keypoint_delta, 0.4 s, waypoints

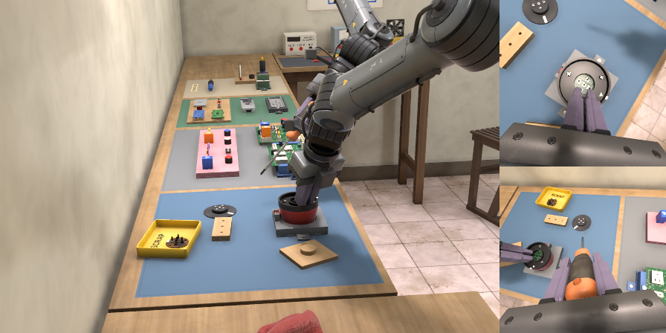R 103 372 1322, -65 71 -27, -38 1 92, 33. L 92 476 1139, -20 89 41, 90 0 45, 7. Base. Camera 544, -1 33 94, 100 4 0

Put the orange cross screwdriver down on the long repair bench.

R500500500495500512505500488 L500498500496500498504500502 B500500500
